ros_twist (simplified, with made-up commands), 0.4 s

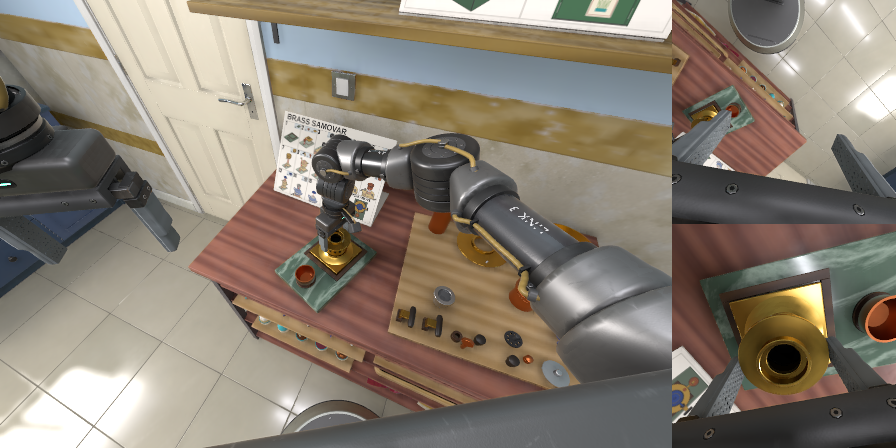R 602 -73 900, 0 0 -100, -64 77 0, 87. L 325 208 1302, 0 0 -100, 0 100 0, 110. Camera 127 -10 1535, 64 -9 -77, -13 -99 0

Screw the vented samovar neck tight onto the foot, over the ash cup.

right_twist: {linear: {x: 0.001, y: 0.001, z: -0.001}, angular: {x: -0.02, y: 0.01, z: -1.73}}
right_gripper: {position: 0.077}
left_twist: {linear: {x: 0.000, y: 0.000, z: 0.000}, angular: {x: 0.00, y: 0.00, z: 0.00}}
left_gripper: {position: 0.110}
